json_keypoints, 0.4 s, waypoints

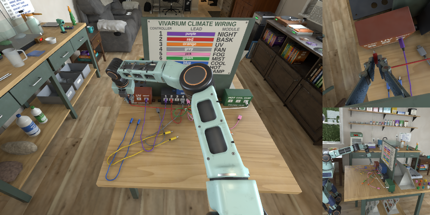R 657 345 81, 37 1 -93, 1 -100 0, 12. Base. Camera 2 138 668, 72 3 -70, 4 -100 0
{"arm": {"points": [612.7, 344.6, 192.2, 657.0, 361.2, 80.8, 657.4, 329.7, 80.7]}, "base": [0.0, 0.0, 0.000]}

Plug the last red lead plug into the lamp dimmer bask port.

{"arm": {"points": [617.0, 346.8, 183.6, 661.6, 358.0, 72.3, 661.8, 338.0, 72.2]}}
